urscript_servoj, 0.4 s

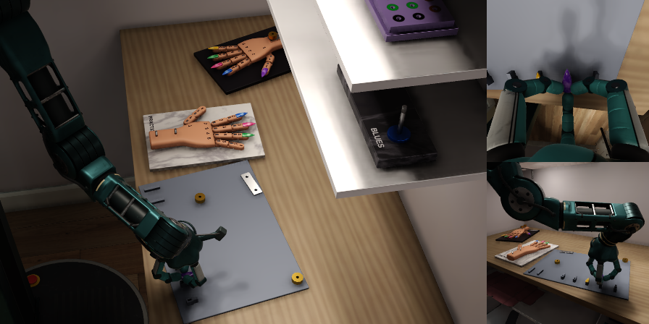R joints 52 24 62 35 -107 62, 367 -275 35, 0 0 -100, -35 -94 0, 10, tips 0 -16 137, 12 7 137, -9 5 136. Torso joints 761. Base. Camera 336 -1238 1389, 12 69 -72, 99 -16 0
servoj([0.9153, 0.4227, 1.0801, 0.6058, -1.8641, 1.0789])
rq_move(237)
set_thumb([0.000, -0.016, 0.137])
set_index([0.012, 0.007, 0.137])
set_middle([-0.009, 0.005, 0.136])
set_torso([0.761])
set_base([0.000, 0.000, 0.0000])

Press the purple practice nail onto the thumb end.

servoj([0.9158, 0.4179, 1.1138, 0.6105, -1.8882, 1.0960])
rq_move(255)
set_thumb([0.000, -0.015, 0.136])
set_index([0.010, 0.005, 0.135])
set_middle([-0.008, 0.004, 0.135])
set_base([0.000, 0.000, 0.0003])
